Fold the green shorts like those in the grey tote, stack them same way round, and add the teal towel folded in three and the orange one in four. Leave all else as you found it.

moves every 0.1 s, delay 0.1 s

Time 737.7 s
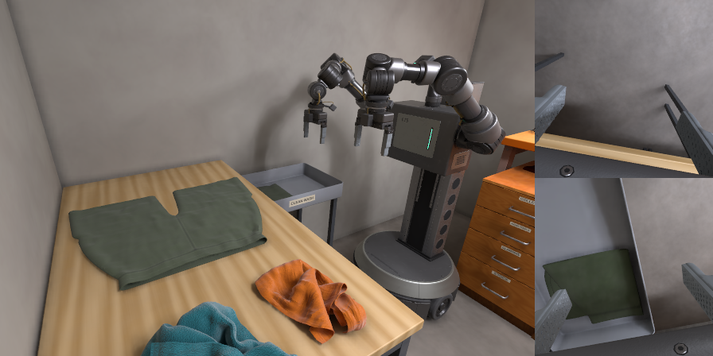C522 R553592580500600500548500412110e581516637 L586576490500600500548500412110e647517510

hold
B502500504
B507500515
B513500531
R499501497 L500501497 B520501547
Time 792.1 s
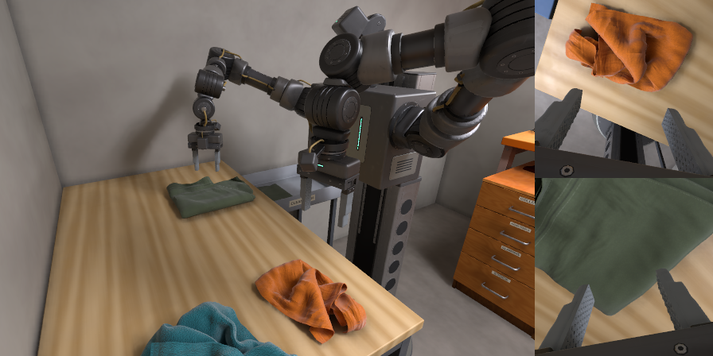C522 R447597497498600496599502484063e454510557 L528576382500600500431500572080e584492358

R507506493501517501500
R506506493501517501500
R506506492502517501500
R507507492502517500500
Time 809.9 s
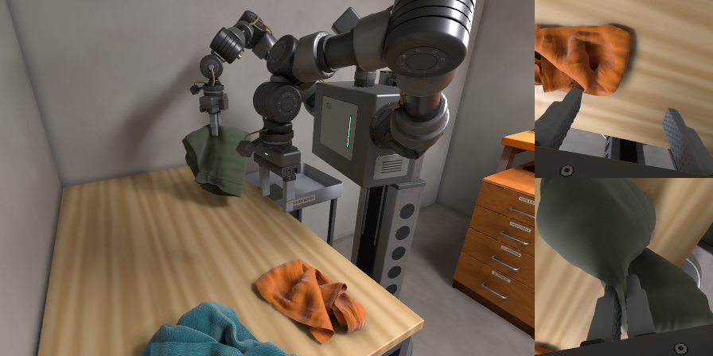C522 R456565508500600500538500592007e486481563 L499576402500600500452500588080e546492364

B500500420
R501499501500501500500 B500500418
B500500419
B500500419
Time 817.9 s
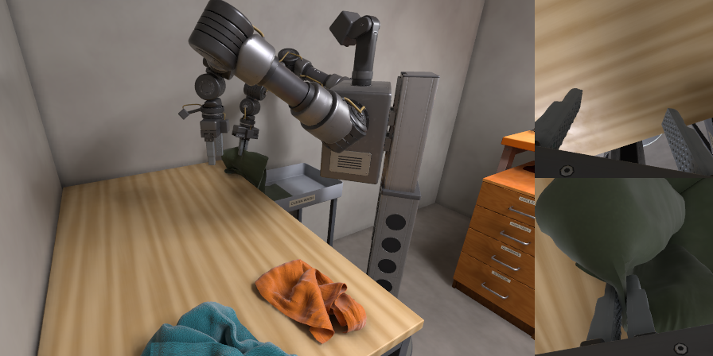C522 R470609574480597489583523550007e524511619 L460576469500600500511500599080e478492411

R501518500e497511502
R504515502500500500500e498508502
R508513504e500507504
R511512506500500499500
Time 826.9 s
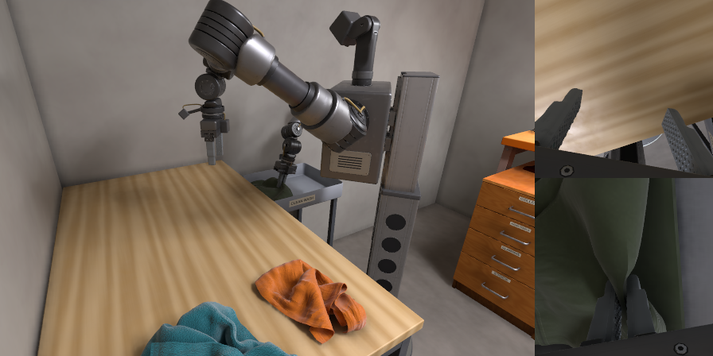C522 R516660599473595485582531549007e563560654 L460576469500600500511500599080e478492411

R504505500497500504500
R506507500497500505500
R507506500497500506500
R506507501496500506500
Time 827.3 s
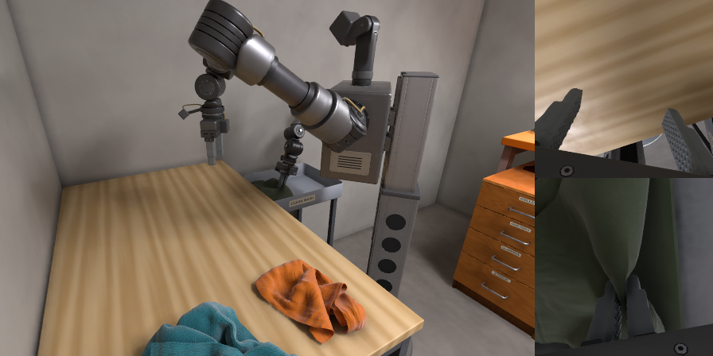C522 R517662599468593482580536548007e570563656 L460576469500600500511500599080e478492411

R506507501496500505500
R506507501497501505500
R506506500497501505500
R506506500497500506500
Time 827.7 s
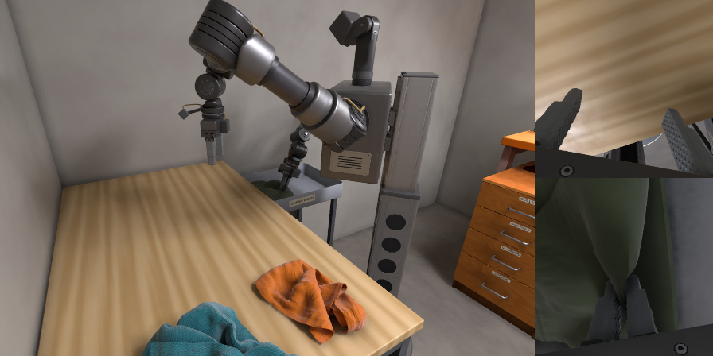C522 R519665600461590479577544545007e578566657 L460576469500600500511500599080e478492411

R506506501497500505500
R505505501498500503500
hold
R502502500
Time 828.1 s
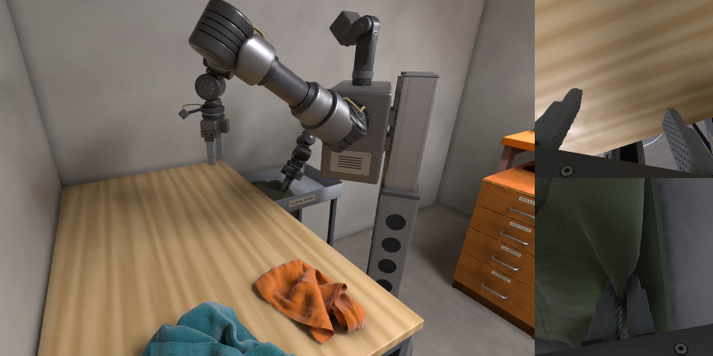C522 R521666600456586476575550543007e583568657 L460576469500600500511500599080e478492411

hold
hold
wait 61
R501501500500500499505
R502499500500500499503
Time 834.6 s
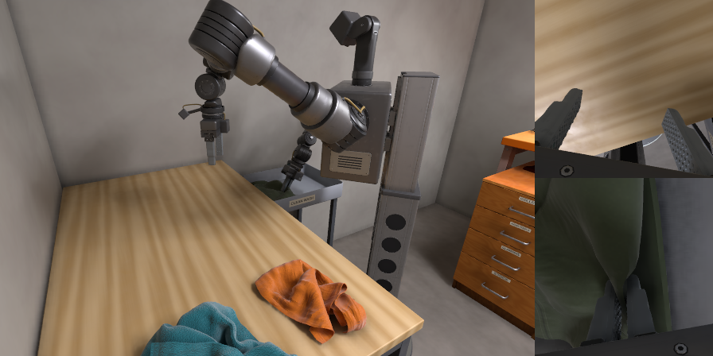C522 R521666600456586476575550543007e583568657 L460576469500600500511500599080e478492411

R502497500500500500514
R502496501500500500500
R503495501500500499521
R504495502
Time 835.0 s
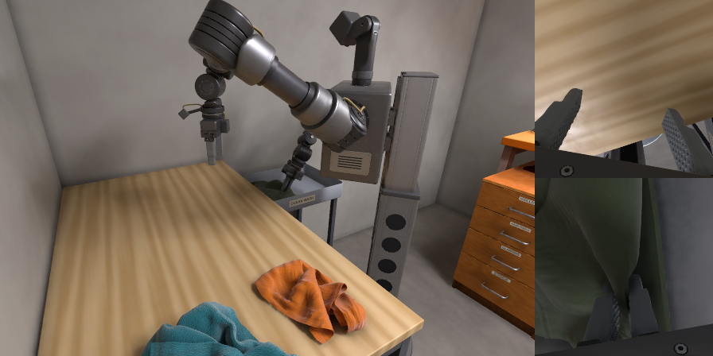C522 R522665600456586476575550543018e584567658 L460576469500600500511500599080e478492411

R504496502
R508497505502500498500
R514498508503500496500
R519499511503500494500
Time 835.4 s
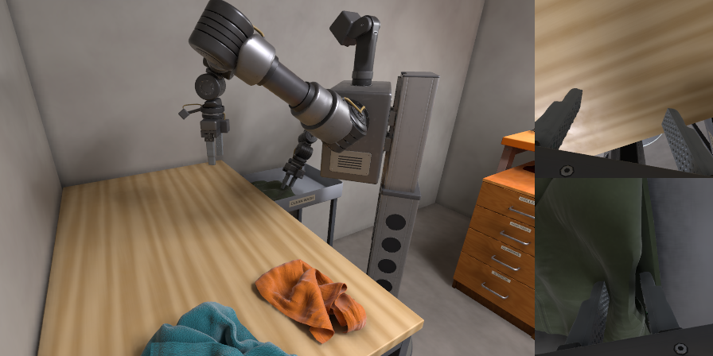C522 R524664601458588477576548544032e586565658 L460576469500600500511500599080e478492411

R522499512503500494500
R520498511503500494500
R516497509504500494506
R508490505504500493500
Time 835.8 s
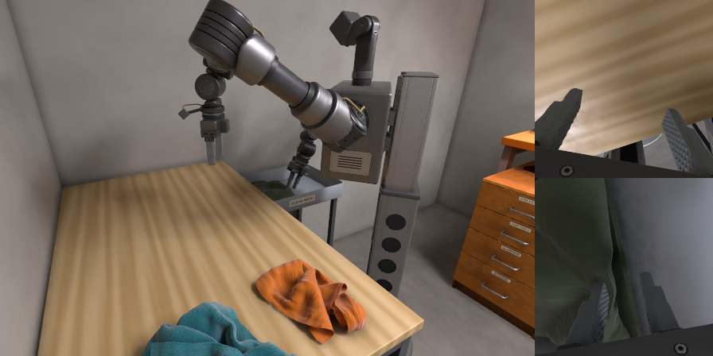C522 R532663606465592481580540546032e590562659 L460576469500600500511500599080e478492411

R502482503504500491512e480485500
R497471503505499491500e473478499
R495463504505499491506e471471498
R494459504505500491500e471469498
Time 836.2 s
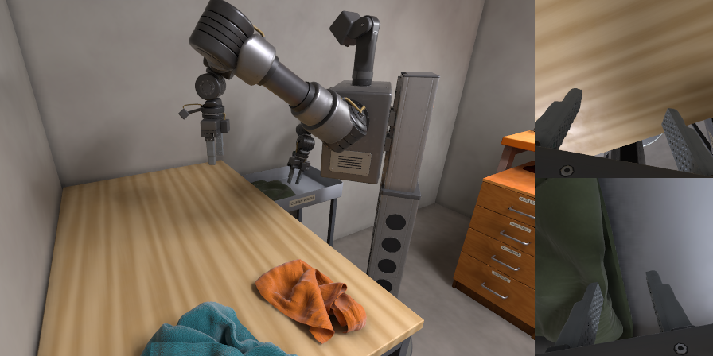C522 R533654607476596486583528548050e582554659 L460576469500600500511500599080e478492411

R493459504505500491505
R491462504505500492500
R487464503504500494505
R484466501503500496500
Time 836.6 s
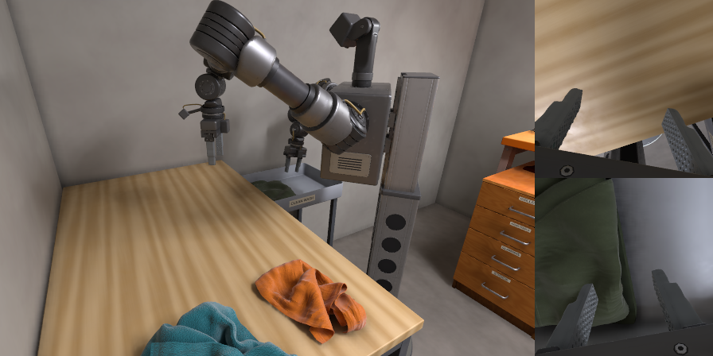C522 R530639609486599492585516549060e572542658 L460576469500600500511500599080e478493411

R481467500502500496505
R478468499502500496500
R474468498502500496505
R471469497502500496500
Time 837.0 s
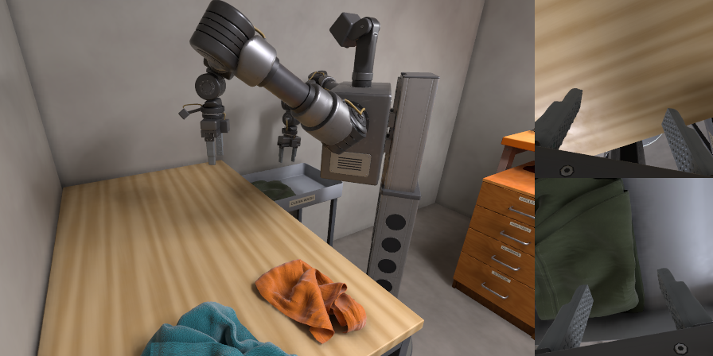C522 R522626609491599495586510550070e563532654 L460576469500600500511500599080e478493411

R468469497502500496505e471472483
R465469497502500496500
R463470496502500496505
R460471495502500497500e469472474
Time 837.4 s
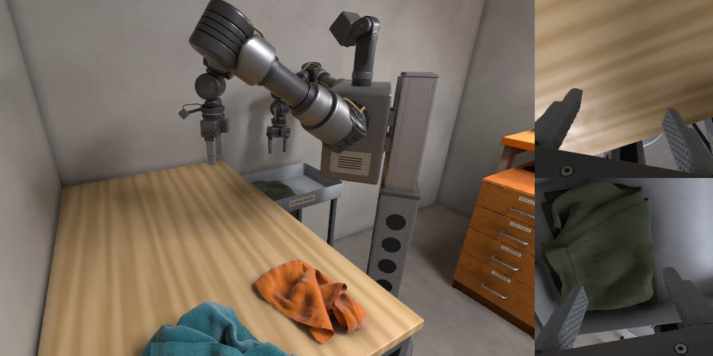C522 R509613608497600497587504550080e552522647 L460576469500600500511500599080e478492411

R461473495502500497500e470469471
R475482497502500498500
R490492499
hold
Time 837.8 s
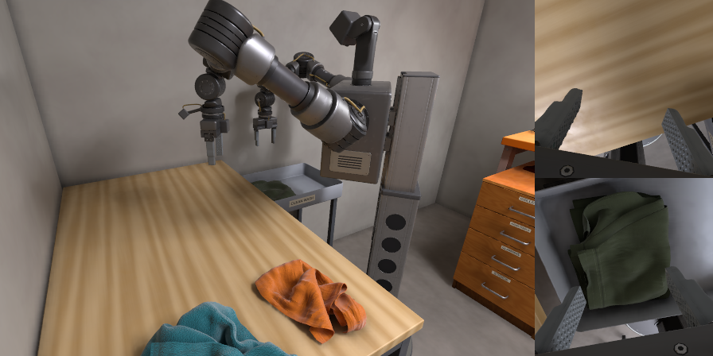C522 R496604606501600500587499550080e543513639 L460577469500600500511500599080e478492411

hold
hold
hold
R493502494500492500503
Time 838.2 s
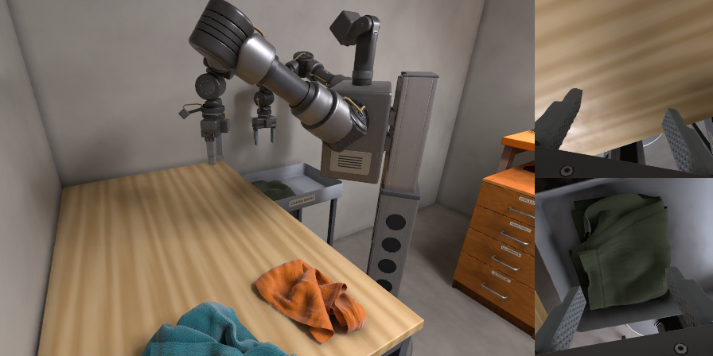C522 R497604607501600500587499550080e543513639 L460576469500600500511500599080e478492411

R487504489500485500505
R483505486500481499500
R483505486500480499503
R483505486499480499500
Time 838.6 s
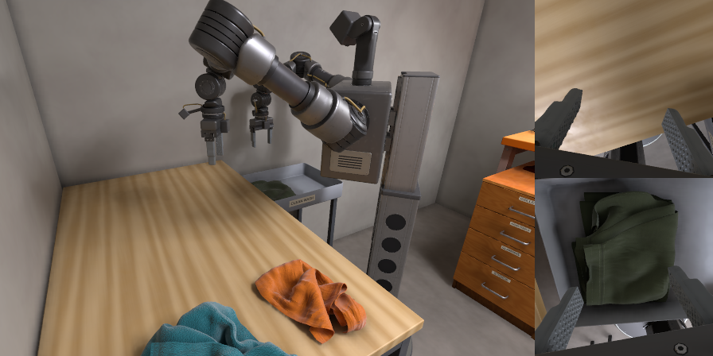C522 R491606603501600500575499566088e536514634 L460576469500600500511500599080e478492411

R484505487499480499503
R484505487500480499500
R483505487500480500500
R482505486499481500500
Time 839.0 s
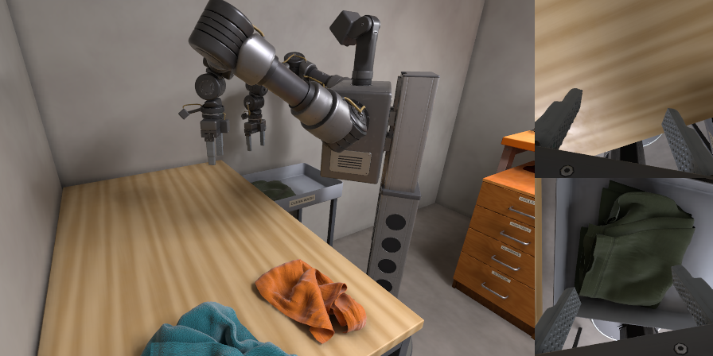C522 R485608598503600500554498584091e529515627 L460576469500600500511500599080e478492411

R483505486499481499505e484498480
R484505487500480499500e484498479
R483504487500480500503
R483504486500480500500
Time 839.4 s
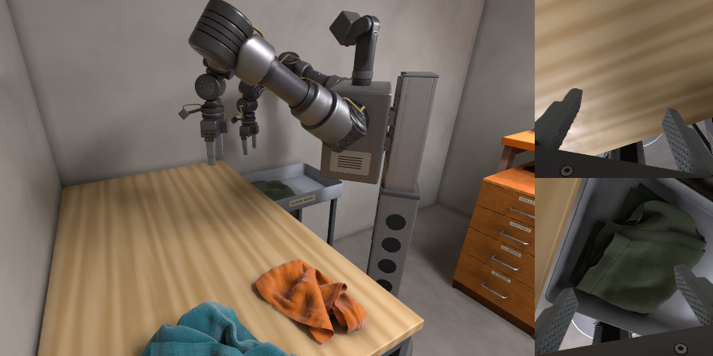C522 R478610592504600500529498596099e523515619 L460576469500600500511500599080e478492411

R483505486500481499503
R483505487500481499500
R483505487499481499500
R483505487499480499500
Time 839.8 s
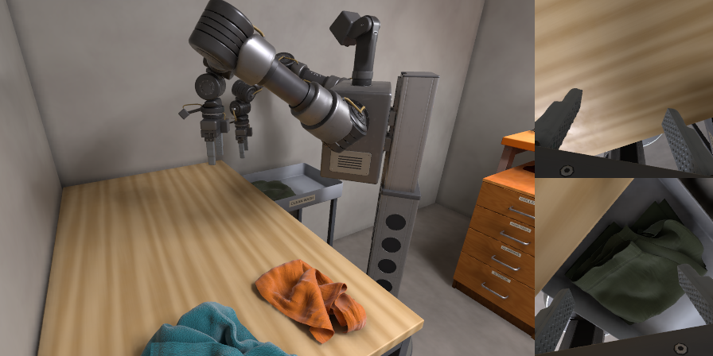C522 R471612587505600501502498600102e516516611 L460576469500600500511500599080e478492411

R484505487500480499505
R484504487500480500500
R483504486499480500503
R483505487499481500500
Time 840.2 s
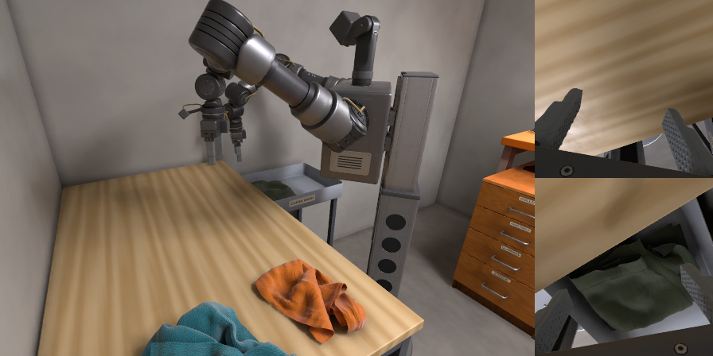C522 R464614582506600502474499597110e511517602 L460576469500600500511500599080e478492411

R484505487500482499500e489510479
R490503491500488500500
R496501496500495500500
hold
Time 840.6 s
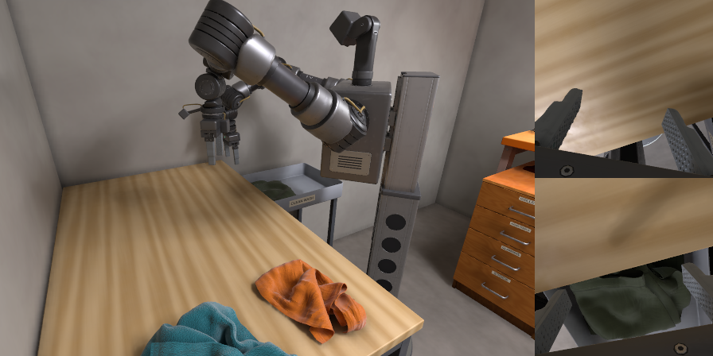C522 R459615577506600503455500589110e508520596 L460576469500600500511500599080e478492411

hold
hold
hold
R501500500500505501495 L508503514501502500497
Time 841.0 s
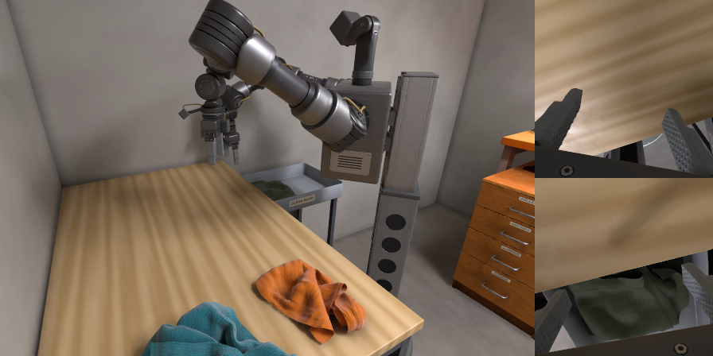C522 R459615577506600503455500589110e508520596 L460576469500600500511500599080e478492411

R502500501500509501490 L516506529501505501500
R503501501499511501500 L520509538501506502500
R503501501499512502495 L520510539502506502500
R503501500500512502500 L519511536502506501500e492498531
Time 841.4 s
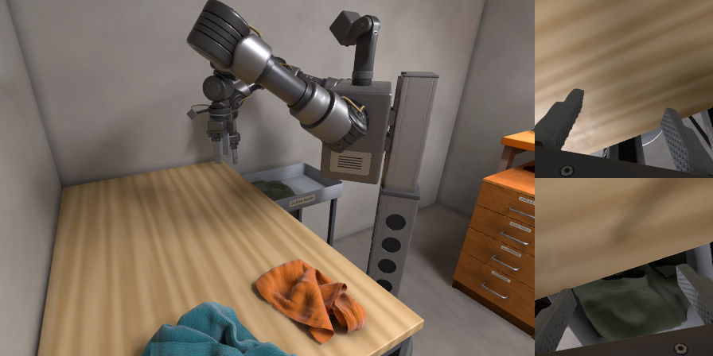C522 R460615578505600502465500594095e509521599 L466579480499600501517499599077e474492421

R503500499500512502495 L519511535502507501496e493498533
R503501499500511501500 L518512535502507501500e493500534
R503501500499511501495 L519513535502506501500e493503535
R503501500499512502500 L519514535502506501500e493504536
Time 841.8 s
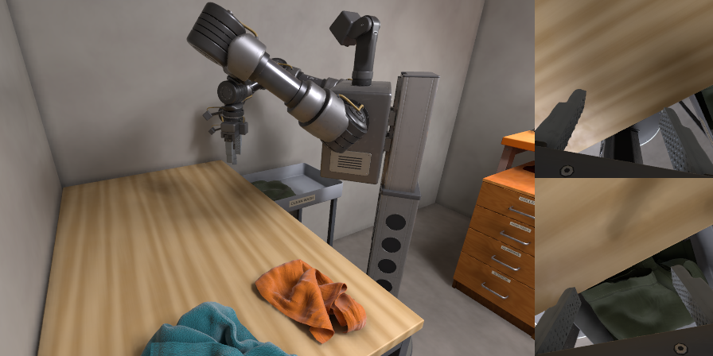C522 R461616577503600501481499598085e510522602 L474584494497600504526497597073e471492435

R503501499500512502495 L518514534502506501497e494505537
R504501498500511502500 L517514533502506501500e496506537
R504501498500512501496 L518515533502506501500e497507538
R504501499500513501500 L517516533502506502500e499507540
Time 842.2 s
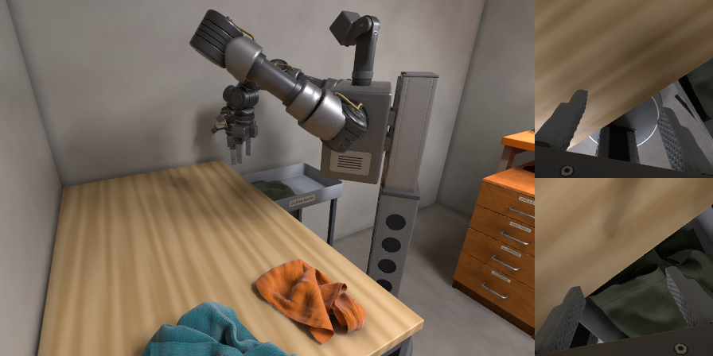C522 R462616577500600500497500600076e511523605 L481590507496600506534496594070e470494451

R504502499500514500497 L517517533501507503497
R505502499500514500500 L516518531501506503500
R504502498500514500497 L516519530500506503500
R504501497500514500500 L516520530500506503500
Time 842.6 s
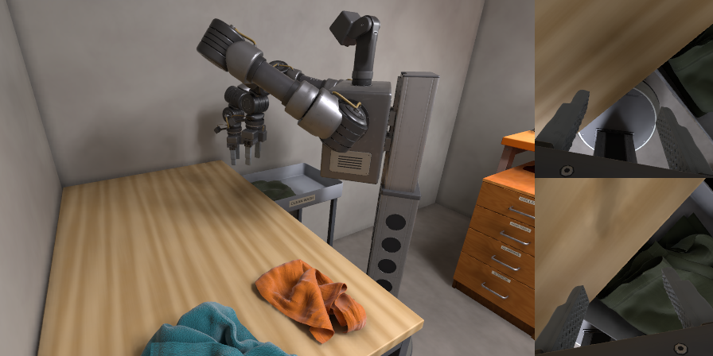C522 R464617577500600500517500599070e512524607 L488597520493599508542496591067e471498468

R505502497500515500496 L516522531500506503496
R505502497500515500500 L516523530501506503500
R505502496500514500497 L516523529501506503500e511515539
R506502495500514500500 L516524529501507503500e513516539
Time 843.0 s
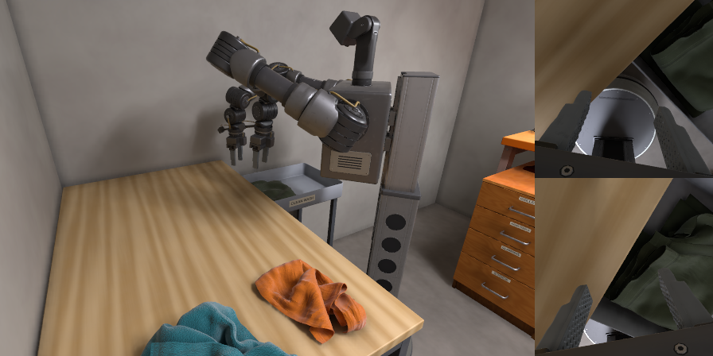C522 R465618575500600500537500593063e512526608 L494606533490599508549498587063e474504485

R506502496500514500497 L515525528500506503497
R506502496500515500500 L515527528500506503500
R505502496500514500500 L513525526500506503500
R503502497500509500500 L508516517
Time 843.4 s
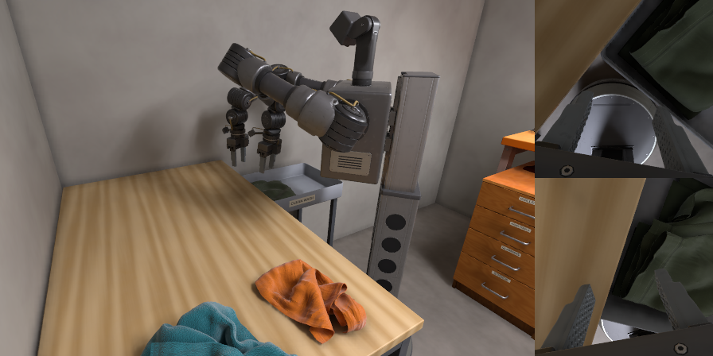C522 R468619574500600500555500584060e512528609 L501616544487599509557500582060e480512500

hold
L500500500501500500500
R500499499
hold
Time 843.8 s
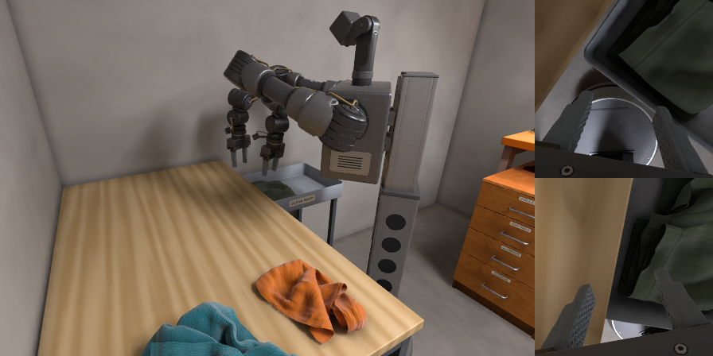C522 R468619573500600500559500581060e512528609 L502619547486598510559500581060e481514502

B500500496
B500500485
B500500469
R501500502 L501500502 B500500452
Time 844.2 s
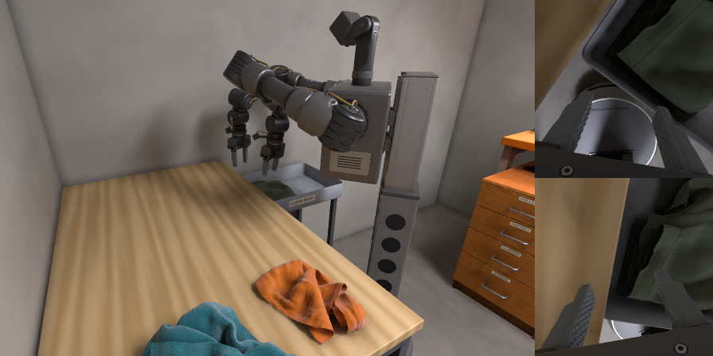C522 R470619576500600500561500579060e517528612 L503619549486598511561500579060e481514506

R502500503 B500500440
B500500432
B500500429
B500500430
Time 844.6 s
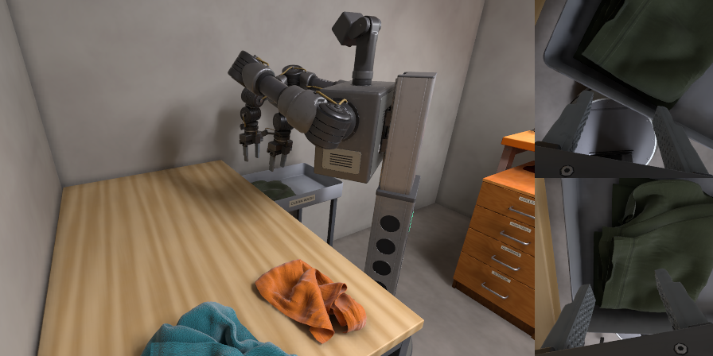C522 R484619594500600500573500569060e533528621 L512619562488599512572500569060e483514521

L500499499 B500500433
B500500442
B500500455
B500500470
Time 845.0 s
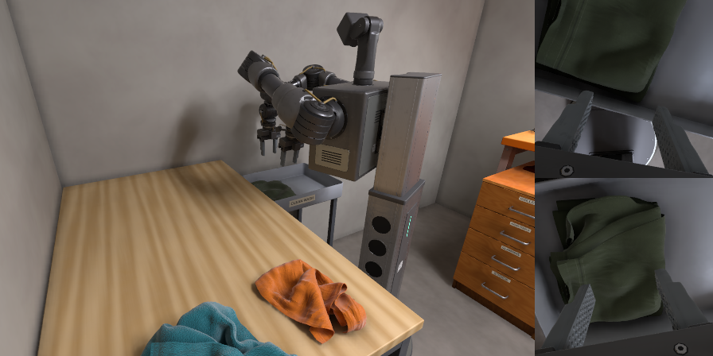C522 R506619614500600500585500552060e562528631 L527619577491599515585500552060e491514544

B500500487
R498500498 L498500498
hold
hold
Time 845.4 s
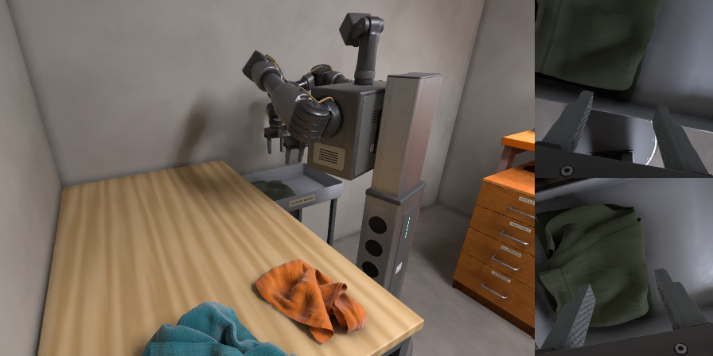C522 R510619616500600500587500549060e565528631 L530619578491598515587500549060e492514546

hold
hold
R501510500 L500510501
R502521501 L499522502
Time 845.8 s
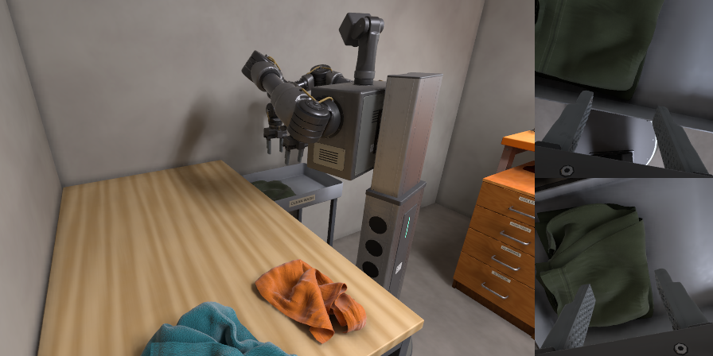C522 R510619616500600500587500549060e565529631 L530619578491598515587500549060e492515547

R503532502 L500532503
R503537503 L500537504e494542509
R504541503 L500541504e489554507
R505544503 L499544503e487563504
